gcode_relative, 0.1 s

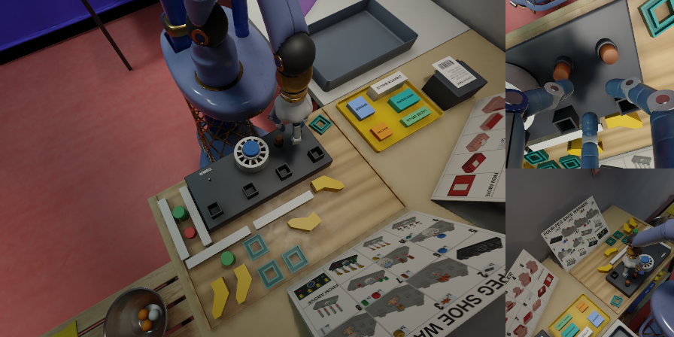R 384 75 137, 5 5 -100, 78 63 7, 37, tips 0 -27 147, 23 13 147, -23 13 147. Base. Camera 670 -166 726, -37 14 -92, 48 87 -6

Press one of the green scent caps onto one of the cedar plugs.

G91 G1 X14.9 Y-20.9 Z1.6 A-0.4 B0.4 C-0.3 S45.7
